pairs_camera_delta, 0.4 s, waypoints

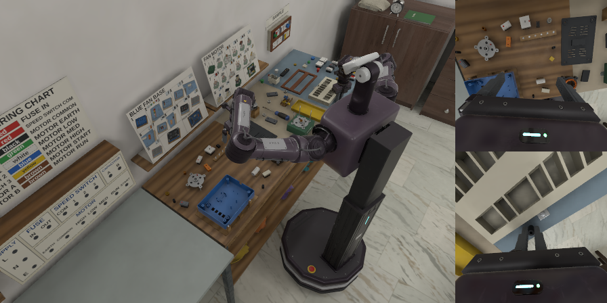R 718 -342 2113, 6 65 76, 93 -32 20, 12. L 34 -82 1599, -6 52 85, 80 -48 35, 110. Base. Camera 1440, -6 -65 -76

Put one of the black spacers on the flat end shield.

R: position x=-13 y=-15 z=-30 rotation rx=-0.1 ry=-0.3 rz=-0.4 grip=-12 | L: position x=+0 y=+0 z=+0
